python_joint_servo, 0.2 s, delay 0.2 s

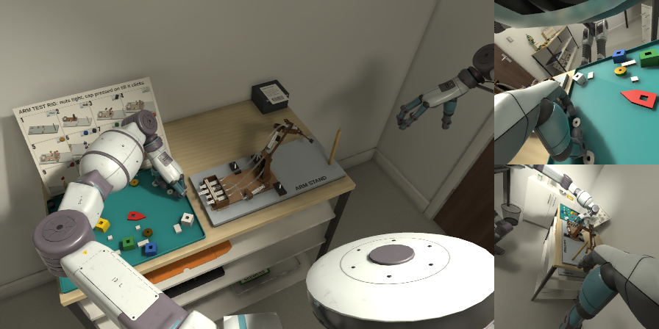R joints -22 127 52 65 149 -82 -83, 805 -449 222, 0 1 -100, 9 100 1, 119, tips 21 -14 152, 30 130 154, 6 130 155. L joints 121 52 -91 71 123 -98 -110, 752 384 6, 0 0 -100, 64 77 0, 18, tips 24 -31 134, 25 -84 135, 8 -55 93. Torso joints 291. Base. Camera -36 240 1015, 66 -9 -75, -10 -99 4
right.servo_j([-0.391, 2.218, 0.913, 1.132, 2.594, -1.435, -1.445])
right.gripper.move(0.119)
right.move_thumb(0.021, -0.014, 0.152)
right.move_index(0.030, 0.130, 0.154)
right.move_middle(0.006, 0.130, 0.155)
left.servo_j([2.108, 0.913, -1.586, 1.243, 2.151, -1.714, -1.922])
left.gripper.move(0.018)
left.move_thumb(0.024, -0.031, 0.134)
left.move_index(0.025, -0.084, 0.135)
left.move_middle(0.008, -0.055, 0.093)
torso.move(0.291)
base.move(0.000, 0.000, 0.000)

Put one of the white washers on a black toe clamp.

left.servo_j([2.104, 0.913, -1.585, 1.243, 2.149, -1.711, -1.924])
left.gripper.move(0.010)
left.move_thumb(0.024, -0.036, 0.134)
left.move_index(0.026, -0.079, 0.135)
